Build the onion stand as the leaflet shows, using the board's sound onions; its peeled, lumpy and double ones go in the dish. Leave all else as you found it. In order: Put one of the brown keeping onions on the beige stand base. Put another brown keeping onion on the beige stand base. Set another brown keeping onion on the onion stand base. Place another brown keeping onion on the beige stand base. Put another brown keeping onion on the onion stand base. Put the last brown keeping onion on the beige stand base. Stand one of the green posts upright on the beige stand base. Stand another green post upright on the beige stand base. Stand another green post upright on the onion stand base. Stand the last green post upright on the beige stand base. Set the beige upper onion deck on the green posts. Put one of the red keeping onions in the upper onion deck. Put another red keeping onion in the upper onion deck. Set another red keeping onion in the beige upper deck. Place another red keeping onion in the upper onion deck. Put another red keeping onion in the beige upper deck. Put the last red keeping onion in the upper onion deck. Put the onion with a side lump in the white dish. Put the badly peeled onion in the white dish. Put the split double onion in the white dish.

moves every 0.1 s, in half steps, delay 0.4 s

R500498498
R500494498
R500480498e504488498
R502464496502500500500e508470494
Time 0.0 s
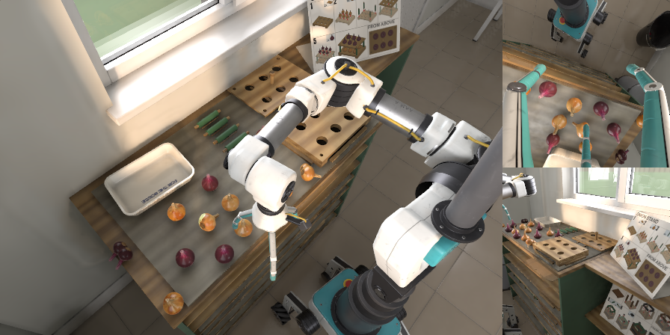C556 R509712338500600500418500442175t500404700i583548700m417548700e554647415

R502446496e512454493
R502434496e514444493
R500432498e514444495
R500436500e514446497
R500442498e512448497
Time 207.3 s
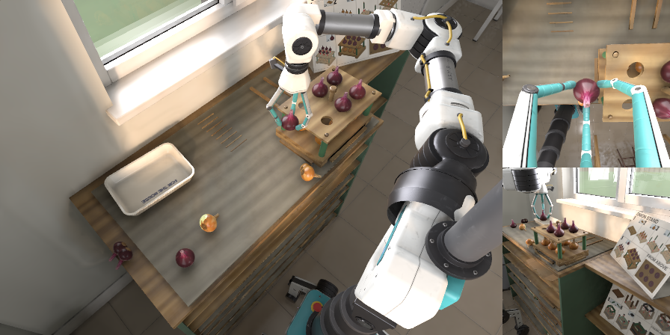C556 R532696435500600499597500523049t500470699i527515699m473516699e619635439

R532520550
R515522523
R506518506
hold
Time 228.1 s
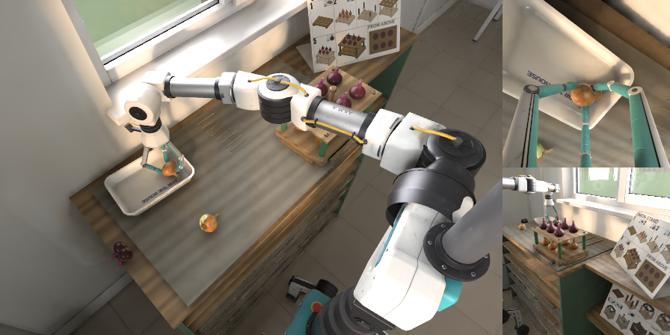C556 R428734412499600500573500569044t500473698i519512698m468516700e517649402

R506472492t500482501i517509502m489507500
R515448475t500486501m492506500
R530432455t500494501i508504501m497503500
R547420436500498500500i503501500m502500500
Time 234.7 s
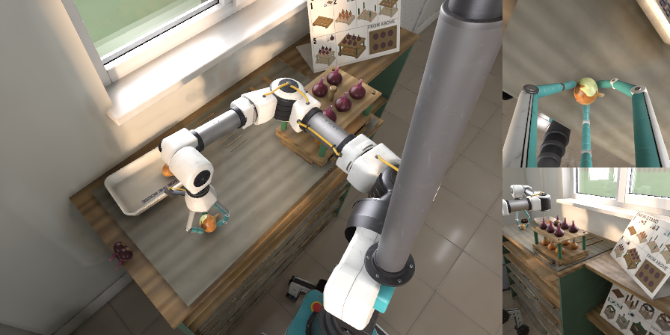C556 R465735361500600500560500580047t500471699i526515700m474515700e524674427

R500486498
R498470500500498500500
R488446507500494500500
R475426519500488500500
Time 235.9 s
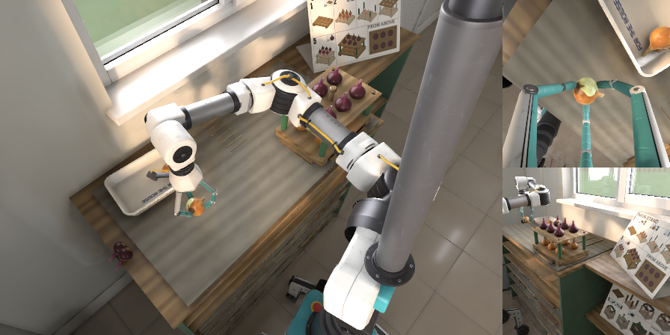C556 R455719370501600500540500592044t500471698i524514699m476514699e522662425

R458494534502454500500i484489495
R458496534500456500500
R456498534500456502500
R456498536500456502500
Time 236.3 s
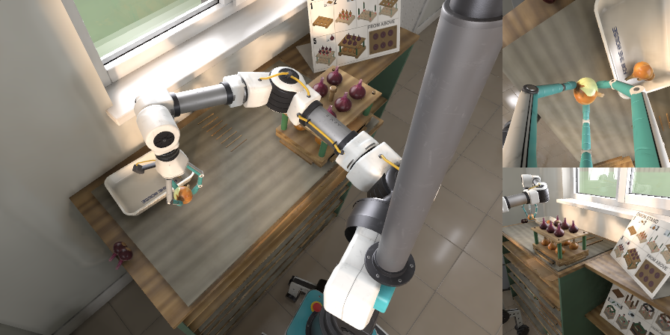C556 R446717378501600500514500599044t500471698i524514699m476514699e520661422

R456500536502454502500
R456502536502454502500
R454502538502454502500
R452504540500454502500
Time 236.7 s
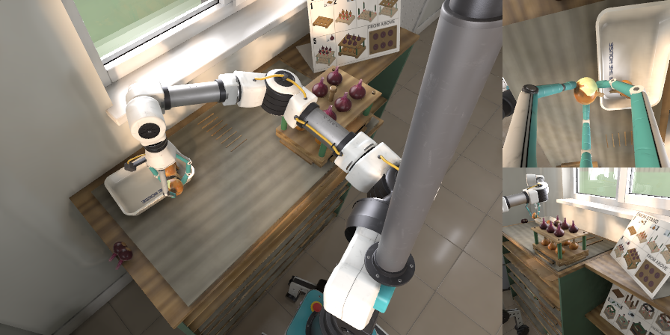C556 R439717384501600500487501599044t500471698i525514699m476514699e518661420

R448510544500454500500
R444518547500456500500
R437534551502458500500
R435550553502464502500
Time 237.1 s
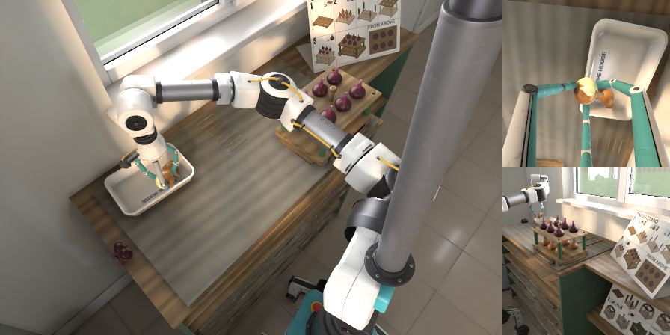C556 R429717392500600500457500590044t500471698i525514699m476514699e514661416

R450562542502474502500
R469562525i482490494m516490495
R488550509
R498536502
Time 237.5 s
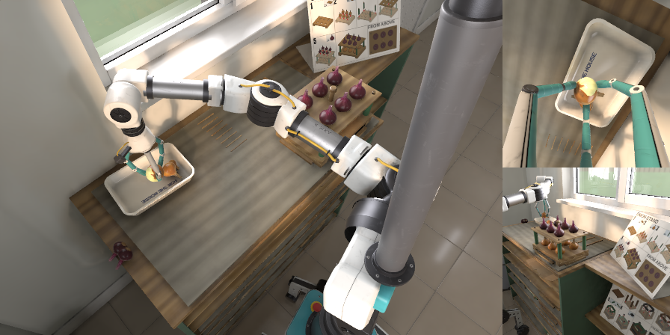C556 R420722400501600499438501578044t500471698i525514699m476514699e507663407

hold
hold
hold
R502498496
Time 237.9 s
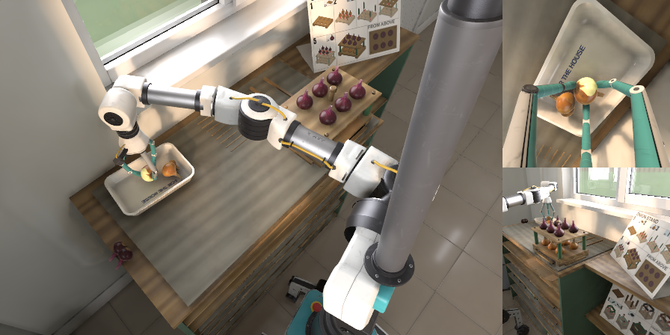C556 R414732405501600500431501573044t500471698i525514699m476514699e504668404

hold
hold
hold
hold
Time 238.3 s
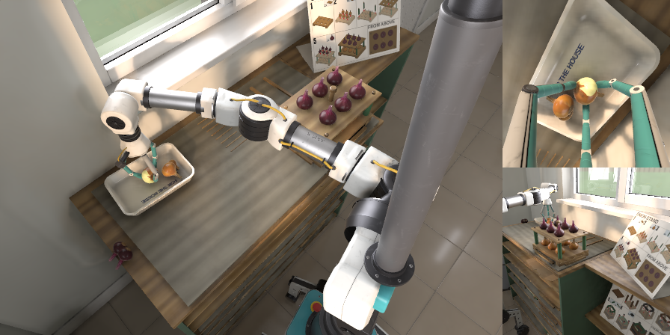C556 R414734405500600500431500573044t500471698i525514699m476514699e504668405

R504496496
Rt500512498i483489494m516490495
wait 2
R502498498t500510498i488492496m512493497
R502498500t500503499i496497499m504498499
Rt500499500i500501500m500501500
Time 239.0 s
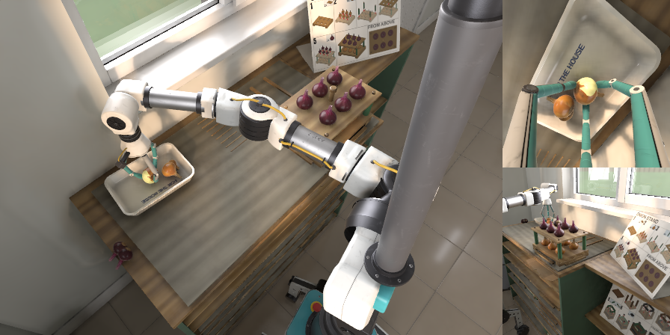C556 R415734405500600500431500573044t500471699i524513699m475513699e504668405

Rt500499500i501501500m499501500
Rt500499500i501501500m498501500
R502494498t500498500i502501500m498501500
R502484498t500494500i505503500m494503500
R500470492t500488500i510506500m490506500
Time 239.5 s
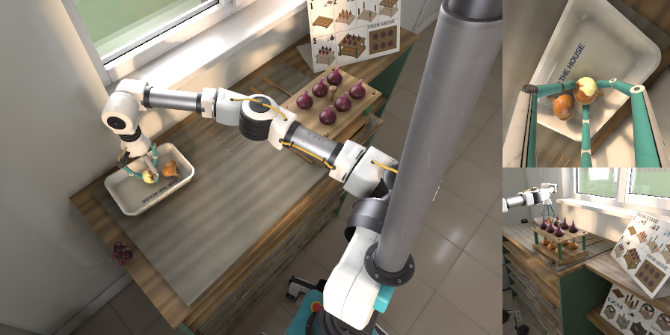C556 R415734405500600500431500573047t500469699i526514699m474514699e504668405

R497452472t500484500i514508500m486509500
R493440446t500484501i515509501m486509501
R486442413500506500500
R483454387500512500500m495503500
